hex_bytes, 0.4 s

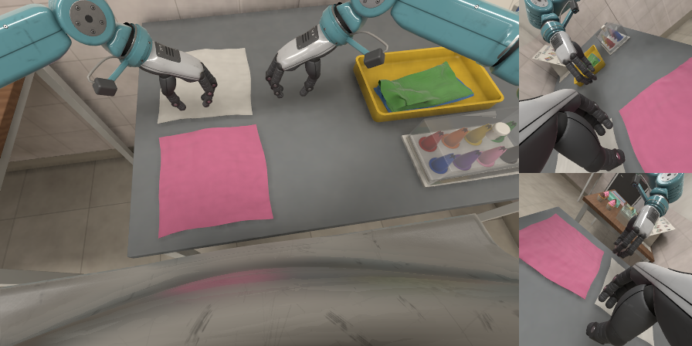R 70 419 382, 0 100 0, -100 0 1, 35, tips 15 22 124, 21 71 125, 4 72 125. L -140 420 352, 0 100 0, -96 0 -28, 34, tips 15 -22 125, 21 -71 126, 4 -71 125. Base. Head -9 66. Camera 544, 0 91 41, 100 0 0

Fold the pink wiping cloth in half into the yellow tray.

85D8F988380B800B4BA438008008008008008008008008008098FC8827FE7FF4A7A4A800800800800800800800800800800800800800800
